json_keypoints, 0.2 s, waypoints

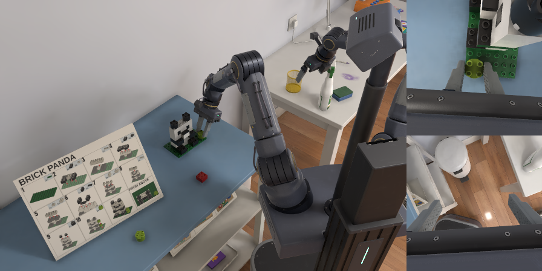R 509 -82 219, 37 13 -92, 33 -95 -1, 110. L 459 385 37, -23 34 -91, 83 56 0, 30. Base. Camera -792 570 1193, 72 -11 -68, -18 -98 -3
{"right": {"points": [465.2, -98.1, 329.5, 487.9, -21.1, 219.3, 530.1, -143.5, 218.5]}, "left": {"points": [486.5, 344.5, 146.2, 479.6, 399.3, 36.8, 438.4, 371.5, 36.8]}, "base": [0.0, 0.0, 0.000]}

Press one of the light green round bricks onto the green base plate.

{"right": {"points": [465.3, -98.1, 329.5, 488.0, -21.0, 219.3, 530.2, -143.5, 218.5]}, "left": {"points": [485.8, 345.3, 143.8, 466.7, 391.7, 34.4, 450.1, 380.5, 34.4]}, "base": [0.0, -0.1, 0.000]}
